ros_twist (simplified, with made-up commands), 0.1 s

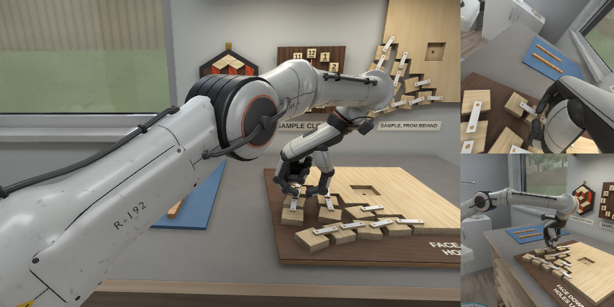R 422 -555 51, -3 -3 -100, 55 83 -4, 4, tips 24 48 155, 26 85 157, 9 62 106, -14 57 94, -30 55 84. Base. Camera -145 -185 389, 90 -28 -32, -30 -95 -1

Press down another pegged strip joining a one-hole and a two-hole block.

twist: {linear: {x: 0.002, y: -0.003, z: -0.040}, angular: {x: 0.00, y: 0.00, z: 0.00}}
gripper: {position: 0.003}
thumb: {thumb_x: 0.000, thumb_y: 0.000, thumb_z: 0.000}
index: {index_x: 0.000, index_y: 0.000, index_z: 0.000}
middle: {middle_x: 0.000, middle_y: 0.000, middle_z: 0.000}
ring: {ring_x: 0.000, ring_y: 0.000, ring_z: 0.000}
little: {little_x: 0.000, little_y: 0.000, little_z: 0.000}
cmd_vel: {linear: {x: 0.000, y: 0.000}, angular: {z: 0.00}}
